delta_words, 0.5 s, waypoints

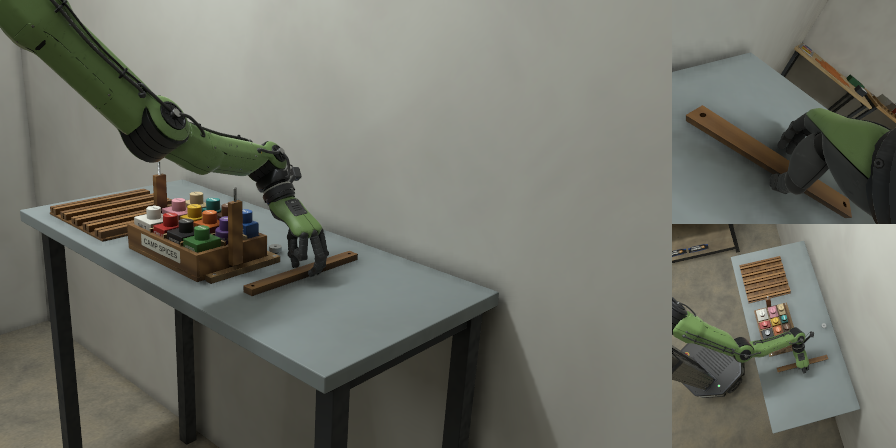R -43 535 1339, 1 100 -1, 71 -1 -70, 40, tips 15 20 124, 24 74 125, 7 75 125, -10 41 66. Base. Camera 557, 1 32 95, 100 -4 0

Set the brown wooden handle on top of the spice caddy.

R down 6 tipaway 0 close 9t500505500i500495500m500495500r500500500 B500500500
